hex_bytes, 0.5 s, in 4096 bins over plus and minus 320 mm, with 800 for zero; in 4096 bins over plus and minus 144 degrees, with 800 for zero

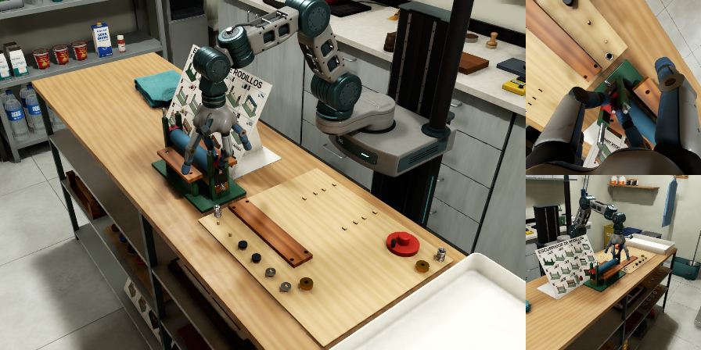R -122 730 1152, 0 100 0, -60 0 80, 19, tips 0 -19 156, 97 0 156, 0 19 157, -97 0 156. Base. Camera 875, 0 56 83, 100 0 0

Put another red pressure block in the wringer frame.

800800806800800800D0D80076F8378008008008008DF875800800800800800800
